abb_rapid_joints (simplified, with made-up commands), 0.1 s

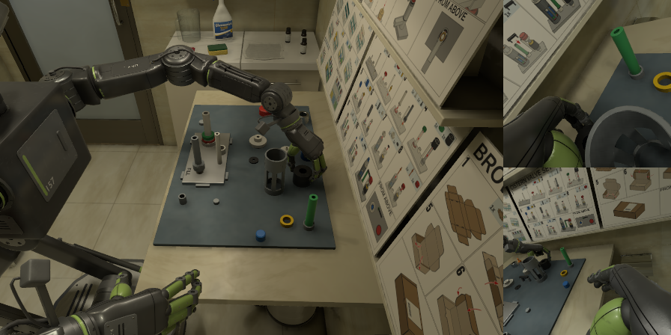R joints 74 98 -68 119 -48 41 -154, 402 -280 180, -1 82 -57, 100 1 -1, 96, tips 15 -12 123, 21 106 124, 4 106 125, -13 107 122, -28 104 102. L joints 98 21 -106 52 106 -47 -3, 689 119 52, 0 0 -100, -85 52 0, 44, tips 15 -16 124, 23 -76 125, 6 -74 125, -10 -40 59, -21 -40 53. Torso joints 343. Base. Camera 563 -555 674, -2 74 -67, 100 2 0
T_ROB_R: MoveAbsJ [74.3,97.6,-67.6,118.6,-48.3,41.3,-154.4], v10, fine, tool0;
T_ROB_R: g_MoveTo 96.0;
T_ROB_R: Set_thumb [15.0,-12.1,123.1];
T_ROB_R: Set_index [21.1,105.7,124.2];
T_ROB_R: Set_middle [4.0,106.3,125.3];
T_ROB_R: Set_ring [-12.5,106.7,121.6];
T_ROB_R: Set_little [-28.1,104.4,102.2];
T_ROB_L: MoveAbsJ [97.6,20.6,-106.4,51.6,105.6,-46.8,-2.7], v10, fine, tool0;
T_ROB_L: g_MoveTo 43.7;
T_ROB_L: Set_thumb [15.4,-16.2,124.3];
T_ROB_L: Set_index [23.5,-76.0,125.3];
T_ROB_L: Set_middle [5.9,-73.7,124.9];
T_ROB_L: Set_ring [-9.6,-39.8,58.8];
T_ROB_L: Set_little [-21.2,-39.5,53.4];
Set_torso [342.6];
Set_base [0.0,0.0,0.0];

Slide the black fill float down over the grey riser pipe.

T_ROB_R: MoveAbsJ [74.3,97.7,-67.6,118.6,-48.3,41.3,-154.4], v10, fine, tool0;
T_ROB_R: Set_thumb [14.9,-12.0,123.1];
T_ROB_L: MoveAbsJ [101.3,20.0,-107.0,50.6,108.7,-49.8,-4.2], v200, fine, tool0;
T_ROB_L: g_MoveTo 28.8;
T_ROB_L: Set_thumb [16.2,-30.8,122.1];
T_ROB_L: Set_index [22.6,-68.5,124.3];
T_ROB_L: Set_middle [5.8,-66.3,123.0];
T_ROB_L: Set_ring [-9.7,-40.5,57.5];
T_ROB_L: Set_little [-20.9,-40.0,52.8];
